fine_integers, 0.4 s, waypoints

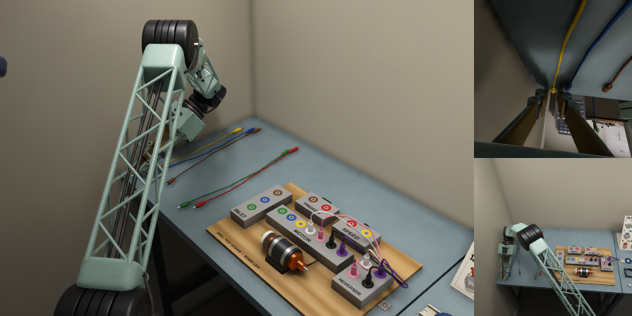R 688 -413 27, 4 84 -55, -100 5 0, 24. Camera -551 133 897, 67 -51 -55, -62 -78 -4
68768,-41259,2691,-15746,16543,8568,2362

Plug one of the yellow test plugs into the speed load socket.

68751,-41282,2635,-15731,16545,8543,0
